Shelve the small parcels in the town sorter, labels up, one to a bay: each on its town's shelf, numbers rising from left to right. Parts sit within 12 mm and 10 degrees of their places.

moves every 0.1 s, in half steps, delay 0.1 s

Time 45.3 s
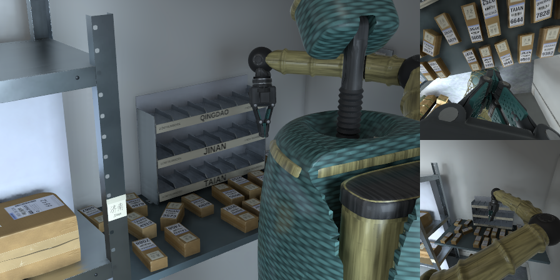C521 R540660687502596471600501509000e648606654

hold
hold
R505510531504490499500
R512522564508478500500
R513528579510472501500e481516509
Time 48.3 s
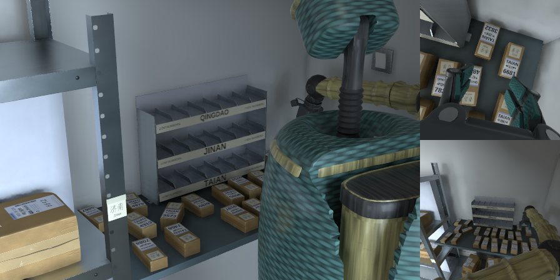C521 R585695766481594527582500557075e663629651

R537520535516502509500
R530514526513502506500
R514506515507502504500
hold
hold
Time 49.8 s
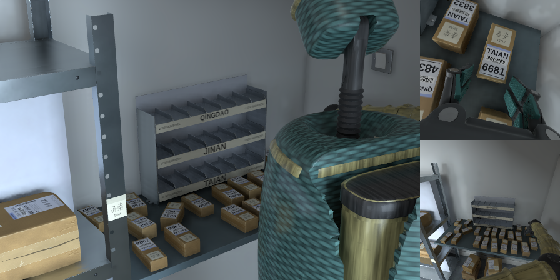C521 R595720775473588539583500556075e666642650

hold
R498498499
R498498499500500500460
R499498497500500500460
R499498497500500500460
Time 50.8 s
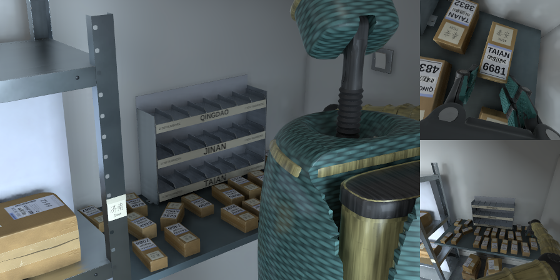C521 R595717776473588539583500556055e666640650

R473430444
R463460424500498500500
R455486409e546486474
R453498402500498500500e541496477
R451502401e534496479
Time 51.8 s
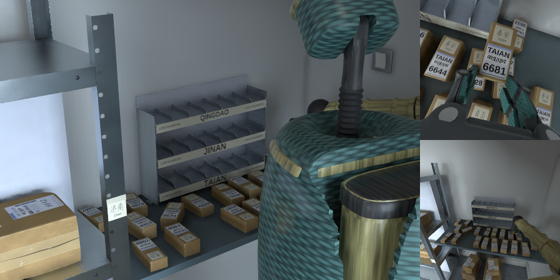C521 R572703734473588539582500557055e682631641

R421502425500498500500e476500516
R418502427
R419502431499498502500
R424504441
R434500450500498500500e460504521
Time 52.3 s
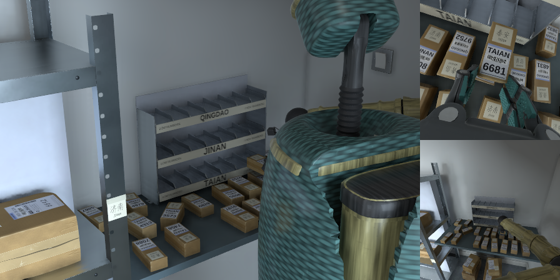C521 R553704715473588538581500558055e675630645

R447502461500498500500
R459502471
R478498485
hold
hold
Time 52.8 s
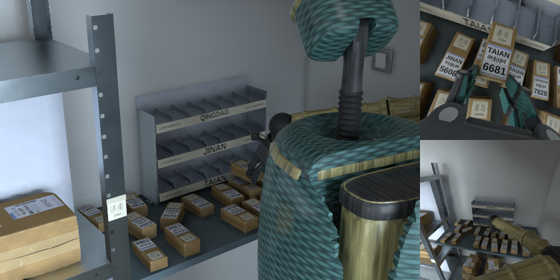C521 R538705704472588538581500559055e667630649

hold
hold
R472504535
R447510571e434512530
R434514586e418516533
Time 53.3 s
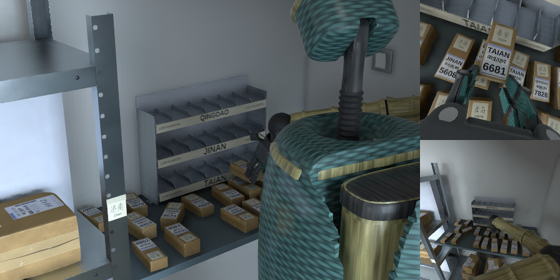C521 R536705707472588538581500559055e664630651

R437512583e420512530
R447506569
R457502558
R464502548
R469504539
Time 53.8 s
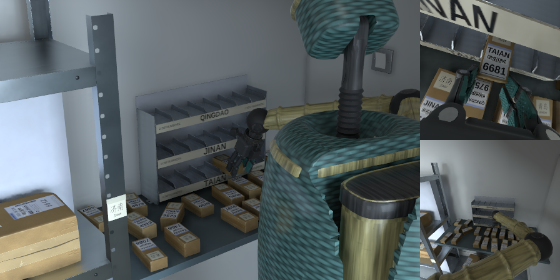C521 R521708728472589537581500559055e644633658

R480504525
R490502512
hold
R500500500
Re503508499
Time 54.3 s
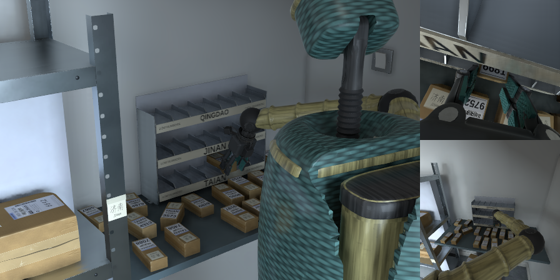C521 R516709734472588538581500559055e637633659

hold
hold
hold
hold
R498500499500500500511
hold
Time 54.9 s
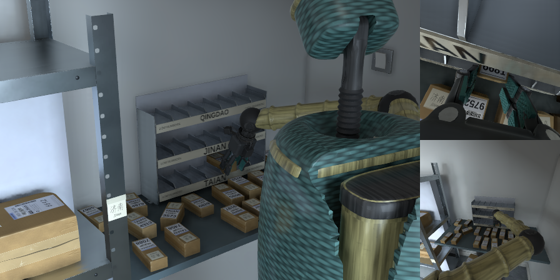C521 R516709734472588538581500559055e637634659

hold
hold
R512490483
R533476454500498500500
R552468432500496500500e580484479
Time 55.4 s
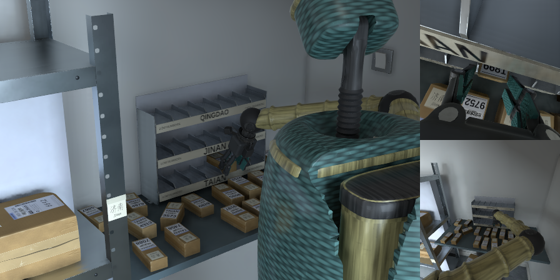C521 R517709733472588538581500559066e639634659

R561474423500494500500e585492474
R565486419498494499500e589492469
R567492418498494499500e586490466
R569492419498492499500e590494461
R567492418498492499500e581500460
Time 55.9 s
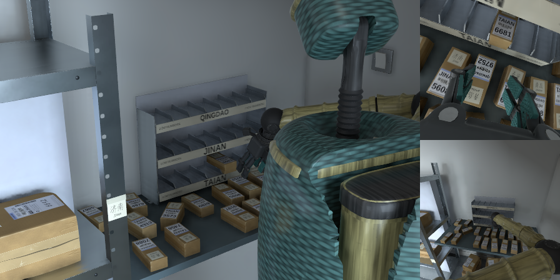C521 R533703712470588537578500563066e662630652

R567494418498492499500e581500456
R567496418498492499500e584500451
R569496419498492499500e581500448
R567492418498492499500e575500446
R562496423498494499500e569506446
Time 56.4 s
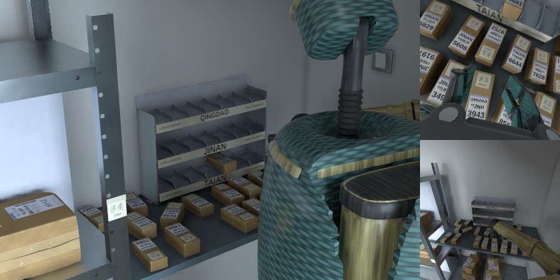C521 R552702690467588535573500568066e685630639

R556496434498494499500e565506447
R546496445498494499500
R535496454
R522498469501498498500
hold
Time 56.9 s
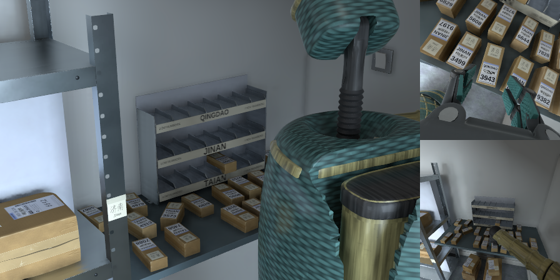C521 R567701673466588533570500572066e701631625

R501500498498498499500
R500500500
hold
hold
R497542501
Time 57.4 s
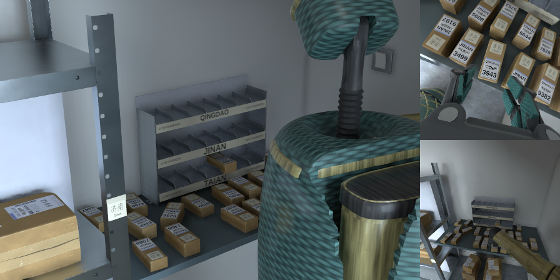C521 R568701671466588532569500572066e703631624

R499584504502498501500
R499586502
R499564497
R499542496e494516505
R501526498e500514500
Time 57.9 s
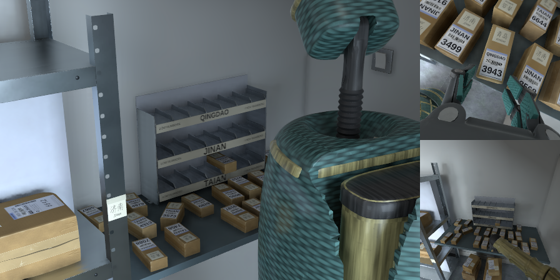C521 R568717672465588532568500573066e700635626

R500512500
hold
hold
hold
R501500498500500500460
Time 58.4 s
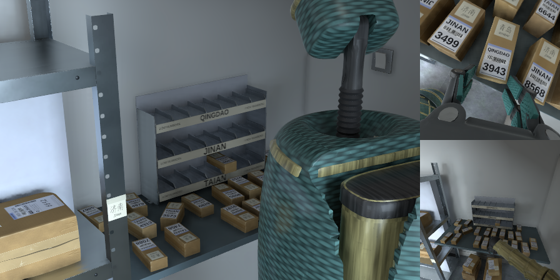C521 R568721672465588533568500573066e700637627

R500500500500500500460
R498500499500500500460
R498498499500500500490
R499492497500500500490
R500460500500500500490
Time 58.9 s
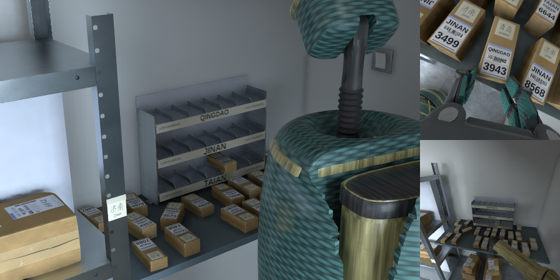C521 R568721672465588532568500573057e700637627

R500424500
R498402499
R494398498500502500500
R477402499500504500500e491476508
R457412497500506500500e468480528
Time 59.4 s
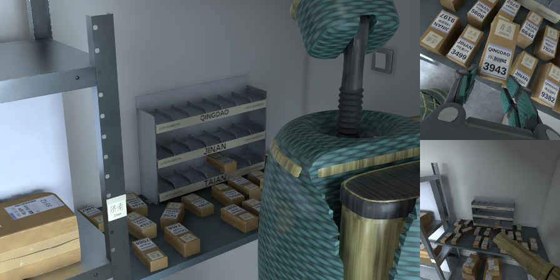C521 R568704672465588532568500573057e702631624

R433424492
R419436490500504500500
R414442488500506500500
R414446488502506501500e418474556
R412446487502504501500
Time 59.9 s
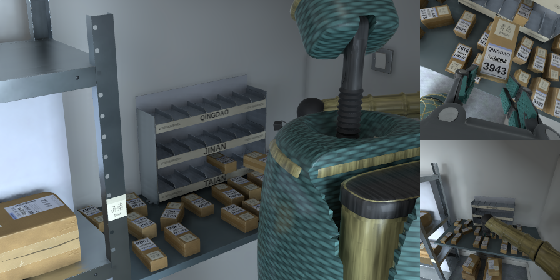C521 R550681670468588534572500569057e688623636

R412448487502504501500
R413446490502504501500
R414446488499504502500e411466537
R414446488499504502500e412470534
R412446487501504503500e407468530
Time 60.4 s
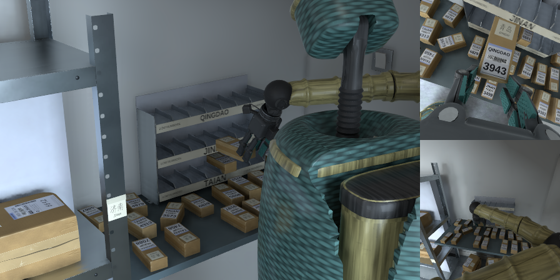C521 R526667666469588535575500566057e664614649

R414448488502504501500e411462525
R414446488502504501500e408460520
R414444488501506503500e407462515
R416448489e409468512
R426456490502504501500e420470507
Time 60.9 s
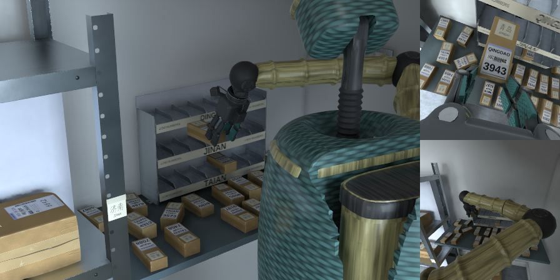C521 R502652663471588537579500562057e638603656

R436460491e430474503
R450468493502502501500
R462476495
R478486495499502502500
hold
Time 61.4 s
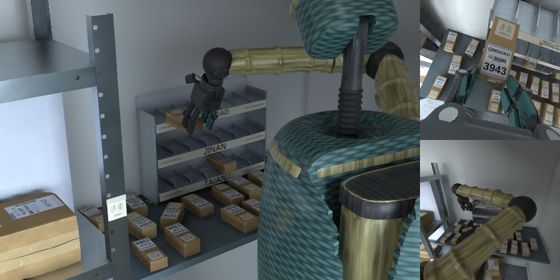C521 R486643661472588538580500560057e621596657

hold
hold
R475508534e480512504
R449514570e456518507
R435516587e443520508
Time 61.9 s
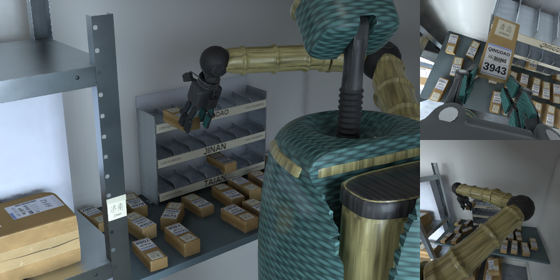C521 R483642663472588538580500559057e618597657

R439512584e444516506
R447506569e449512503
R455504557e458510502
R464506548e466510500
R473506540e473508500
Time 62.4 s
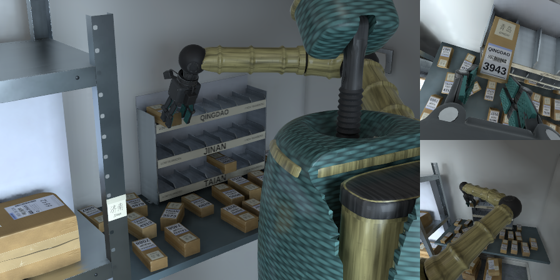C521 R468645684472589537581500559057e604601658

R482504524e481506500
R490502512502498501500
R497502503
hold
R500502500
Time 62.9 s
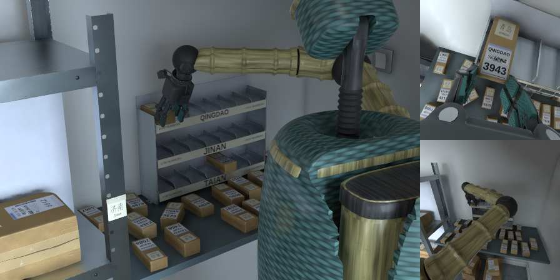C521 R464647690471588538580500560057e599602658

hold
R500502500498502499516
hold
R500502500500500500500
hold
R502496492
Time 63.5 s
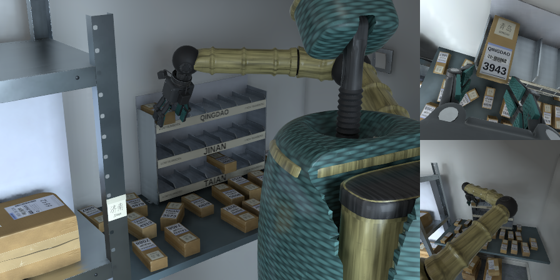C521 R464647691472588538580500560073e599603658

R518486468
R535478440e536484499
R532496418500502500500e532492499
R514526406e510502501
R497548407499502497500e491506501
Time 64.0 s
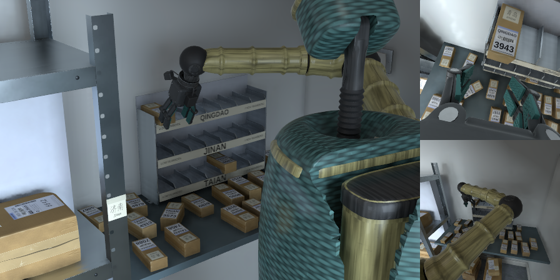C521 R470646676471588538581501559073e605600658

R490556409499502497500e479510502
R490558411500502500500e475510501
R491558414500502500500e470514501
R489558413498502499500e464518501
R489560413498502499500e460518500
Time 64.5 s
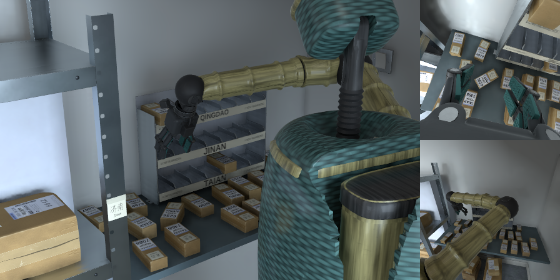C521 R468661652473588539582500557073e600603658

R489560413500502500500e456518499
R489558413500502500500e451520497
R491558414498502499500e451524497
R491558414498502499500e447528496
R489558413500502500500e440524492
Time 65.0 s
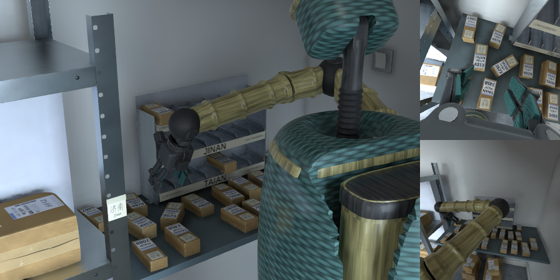C521 R465678628474588539583500555073e588608658

R489558413500502500500e435526488
R491558414500502500500e436532489
R492556416498502499500e432532483
R491552426498502499500e438530483
R491544434500502500500e443526482
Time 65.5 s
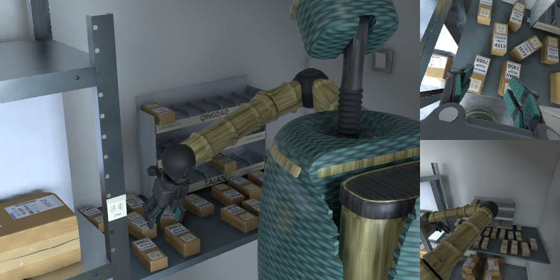C521 R462694605475588540585500553073e570616655

R493534448e456524486
R498526460e469520491
R498514479
hold
R500500500
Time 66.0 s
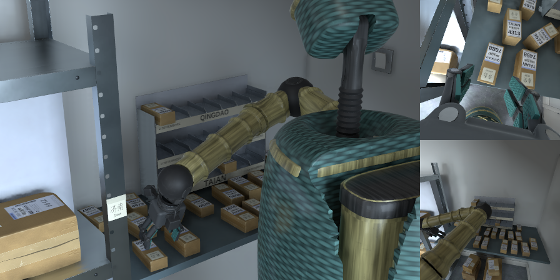C521 R461701594475588540585500553073e559621651

hold
hold
hold
R500544494500502500500
R501588490e479556494
R502590492e485562495
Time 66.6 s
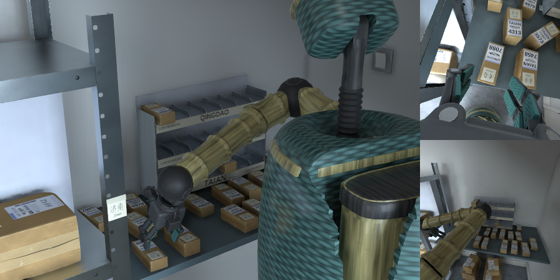C521 R461705594475588540585500552073e559623651

R501566496e490544497
R501540496
R501524498
R500510500
hold
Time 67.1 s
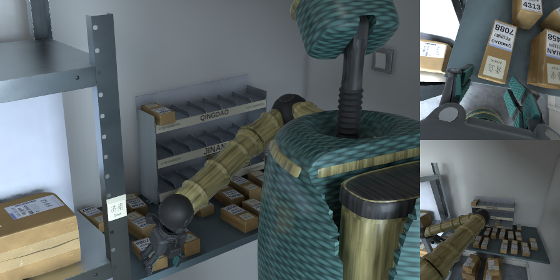C521 R461722593476588540586500552073e556634650

hold
R500500500
hold
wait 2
R502500501
hold
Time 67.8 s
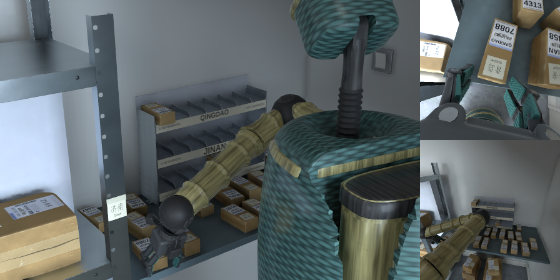C521 R461722593476588540586500552073e556634650

R500500500
hold
hold
R500500500500502500460
R500500500500502500460
R500500500500500500460
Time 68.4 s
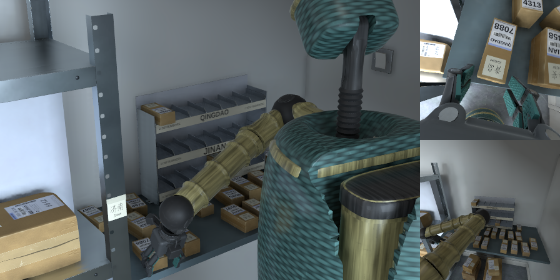C521 R462722593476588540586500551066e556634650

R500500500500500500460
R500500500500500500490
R500500500500500500490
R500478500500500500490
R500438500e508466502
R500406500e513448504
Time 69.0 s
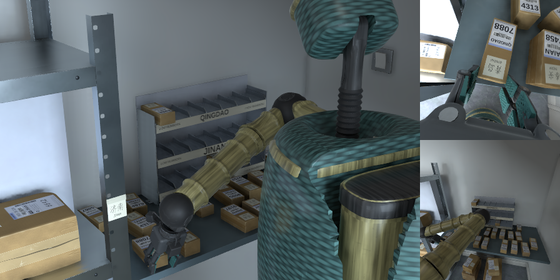C521 R462719593476588540586500551053e556633650

R500396500e512438502
R507400513500498500500e527436506
R522412536e552442514
R539428558501498498500e578454524
R548442574e596464528
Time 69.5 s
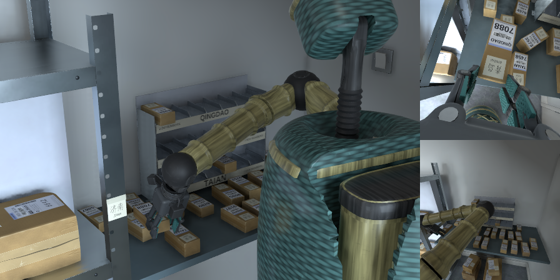C521 R465692598475588540585500552053e564617653

R552452581500498500500e604470524
R552458581e605474520
R554456582502498501500e603476513
R554458582e602478508
R554458582501498498500e605484507
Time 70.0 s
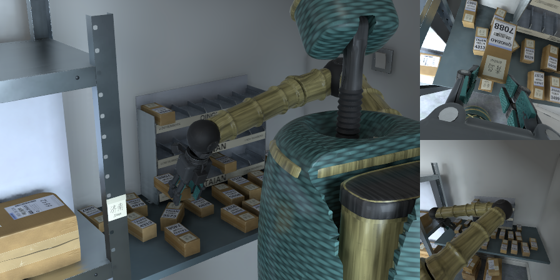C521 R480680620474588539584500554053e593609659

R552458581e599488503
R552458581500498500500e597486497
R554458582e595486492
R554456582502498501500e589492490
R552458581e585494489
